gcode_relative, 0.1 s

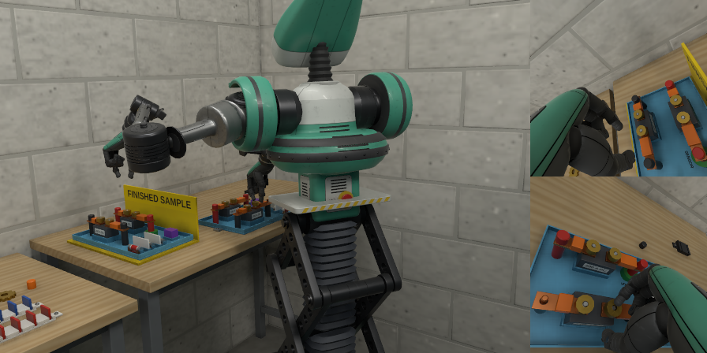R 343 72 92, -10 1 -100, 98 15 -9, 20, tips 15 21 124, 16 70 125, 6 43 74, -10 40 66, -21 39 60. L 309 503 225, 0 0 -100, -71 -71 0, 17, tips 15 -24 124, 15 -69 125, 7 -44 74, -10 -40 66, -22 -39 59. Base. Camera -1193 642 502, 91 -36 -20, -37 -93 -3

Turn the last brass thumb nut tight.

T1 G91 G1 X-0.9 Y0.1 Z2.8 A0.0 B0.0 C-2.8 S23.8
T2 G91 G1 X0.0 Y0.0 Z0.0 A0.0 B0.0 C0.0 S17.4
